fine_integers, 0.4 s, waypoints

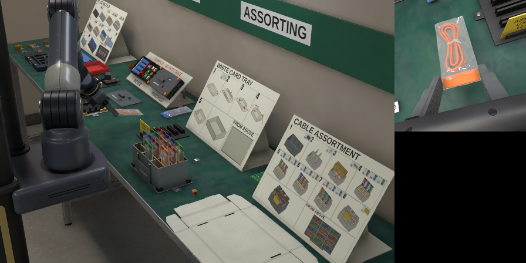R 386 445 91, 58 -1 -82, -1 -100 0, 55. Base. Camera -359 -1503 1000, 45 78 -44, 86 -51 0
38616,44453,9084,29845,-187,9521,5545,0,0,0

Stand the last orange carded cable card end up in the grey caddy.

33003,36083,18487,31339,159,2801,5336,-5,-13,0
